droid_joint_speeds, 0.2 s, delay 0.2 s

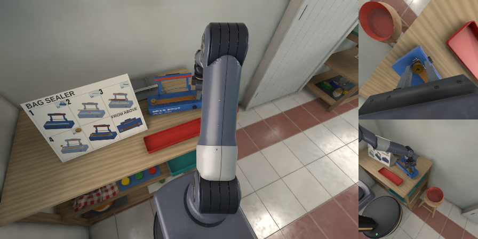R joints 23 49 73 0 58 -85, 546 -204 95, 0 0 -100, -88 47 0, 35. Torso joints 488. Base. Head -22 54. Camera 9 126 724, 54 -22 -81, -37 -93 0

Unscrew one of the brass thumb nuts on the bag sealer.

[0.00, 0.01, -0.02, -0.01, 0.02, 2.05, 0.68, 0.000, 0.000, 0.000, 0.00, 0.00, 0.00]
